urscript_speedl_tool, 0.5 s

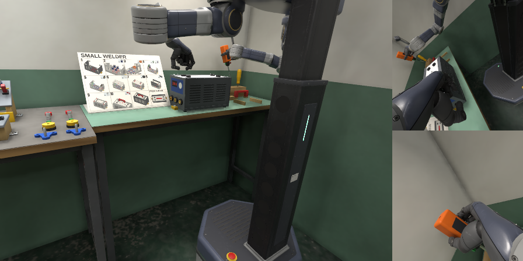R 199 -12 1534, -55 25 79, 77 -21 60, 36, tips 14 18 124, 20 69 126, 4 69 125, -12 69 121, -28 68 109. L -57 73 974, 0 100 0, -83 0 -55, 16, tips 17 -25 106, 17 -69 107, 7 -43 74, -10 -41 66, -21 -39 60. Base. Camera 1104, 2 34 94, 100 -5 0

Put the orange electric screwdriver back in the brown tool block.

speedl(in_tool([-0.057, 0.116, 0.022, -0.36, 0.30, 0.38]), a=5) # right
rq_move(199) # right
set_thumb([0.000, 0.000, 0.000]) # right
set_index([0.000, 0.000, 0.000]) # right
set_middle([0.000, 0.000, 0.000]) # right
set_ring([0.000, 0.000, 0.000]) # right
set_little([0.000, 0.000, 0.000]) # right
speedl(in_tool([0.000, 0.000, 0.000, 0.00, 0.00, 0.00]), a=5) # left
rq_move(212) # left
set_thumb([0.000, 0.000, 0.000]) # left
set_index([0.000, 0.000, 0.000]) # left
set_middle([0.000, 0.000, 0.000]) # left
set_ring([0.000, 0.000, 0.000]) # left
set_little([0.000, 0.000, 0.000]) # left
set_base([0.000, 0.000, 0.000])
